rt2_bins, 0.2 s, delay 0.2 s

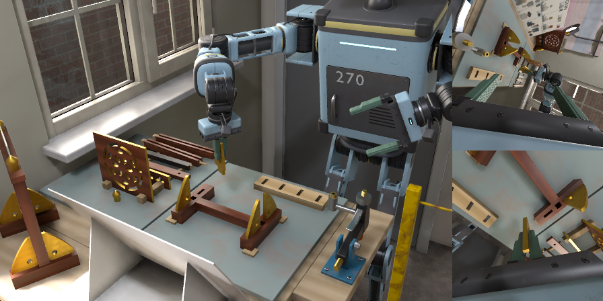R 528 -266 164, -6 -9 -99, 86 -51 -1, 7. L 473 124 309, 37 -84 -41, 16 -37 91, 110. Base. Camera 1465 418 824, -71 -50 -49, -56 83 -5

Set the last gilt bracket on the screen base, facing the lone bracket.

0 143 117 123 124 132 58 254 128 128 128 128 128 128 0 128 128 128
